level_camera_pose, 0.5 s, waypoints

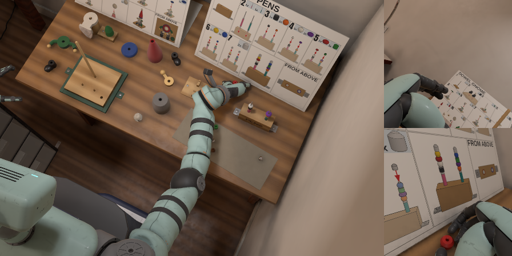R 139 1369 580, 3 79 62, 100 0 -5, 15, tips 14 20 90, 14 59 91, 6 37 62. L -519 1159 489, 94 1 34, 34 9 -94, 81, tips 13 10 103, 18 -89 104, 3 -89 105. Base. Camera 1368, -1 96 29, 100 1 0
R535842395503579562600500495015t500500500i500500500m500500500 L370790372594501534534509406081t500500500i500500500m500500500 B500500500

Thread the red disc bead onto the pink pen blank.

R535842395504579561600500494005t500505500i502491500m500500499
